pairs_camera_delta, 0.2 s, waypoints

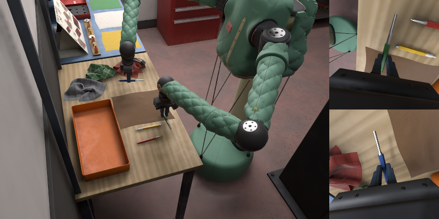R -211 -179 1693, -5 70 72, 7 72 -69, 14. L -2 26 1527, -5 70 72, -94 21 -27, 14. Base. Camera 2011, 5 -69 -72

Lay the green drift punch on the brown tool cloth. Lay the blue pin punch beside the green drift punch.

R: position x=+5 y=-10 z=+4 rotation rx=-0.5 ry=+6.0 rz=+6.1 grip=-4 | L: position x=-18 y=-25 z=+22 rotation rx=+0.0 ry=+0.2 rz=+0.2 grip=-4 | base forward=+0 left=+0 turn_left=+0.0
